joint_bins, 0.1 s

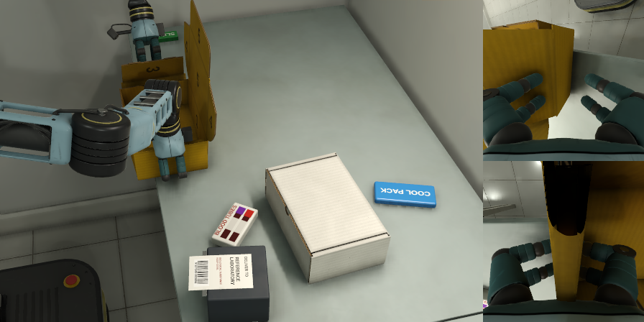R joints 82 22 -109 88 -97 66 159, 456 -51 3, 0 3 -100, -1 100 3, 3, tips 19 -10 107, 19 9 106, -19 9 106, -19 -10 107. L joints 50 68 -65 96 115 -64 -77, 454 233 79, 1 -66 -75, -1 75 -66, 54, tips 19 35 118, 19 -35 117, -19 -35 117, -19 35 117. Torso joints 678. Base. Camera 386 -1104 1003, 16 72 -68, 97 -22 -1

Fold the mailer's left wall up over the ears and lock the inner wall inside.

128 128 128 128 128 128 128 0 128 128 128 128 128 128 128 128 128 128 128 128 129 124 127 132 123 131 137 124 128 128 128 128 128 128 128 128 128 128 128 128 128 128 128 128
